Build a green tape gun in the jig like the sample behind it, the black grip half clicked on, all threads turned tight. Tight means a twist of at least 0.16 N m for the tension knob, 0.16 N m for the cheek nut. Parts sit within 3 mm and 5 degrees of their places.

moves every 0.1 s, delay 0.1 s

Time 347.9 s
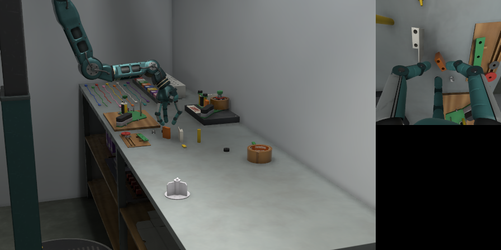C516 R477667839500600500404500527037t500473653i523513652m477513653e399604819

hold
hold
hold
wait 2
R499500500
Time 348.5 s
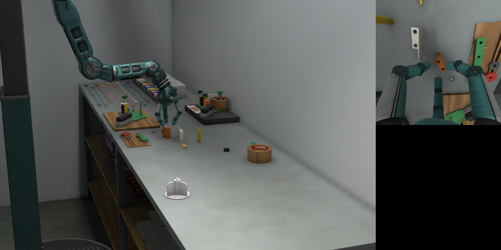C516 R477668839500600500404500527037t500473653i523513652m477513653e399604819

R499501500
R499506500
R499510500
R500512500
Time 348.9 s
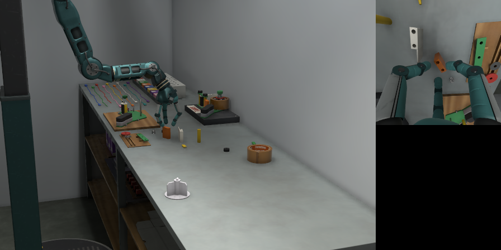C516 R477670839500600500404500527037t500473653i523513652m477513653e399604819

R500511500
R500508500
R500505500
hold
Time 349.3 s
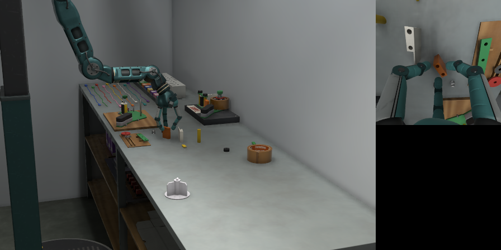C516 R477673839500600500404500527037t500473653i523513652m477513653e400604820

hold
hold
R500500500t500506500i496498501m505497500
hold
Rt500506500i496497500m505497500
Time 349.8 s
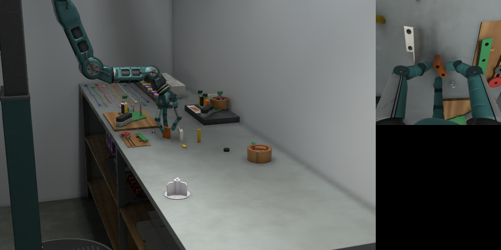C516 R477674839500600500404500527030t500477653i521512653m480512653e400604820

Rt500506500i494497500m505497500
Rt500506500i495497500m505497500
Rt500506500i495497500m505497500
Rt500501499i499499499m506497499
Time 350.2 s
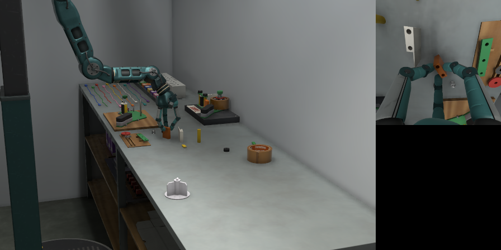C516 R477674839500600500404500527019t500484653i517510654m485509653e400604820

Rt500500499m506496499
Rt500504499i495497498m504498498
Rt500507498i490494496m507496496
Rt500510496i486492493m510494493
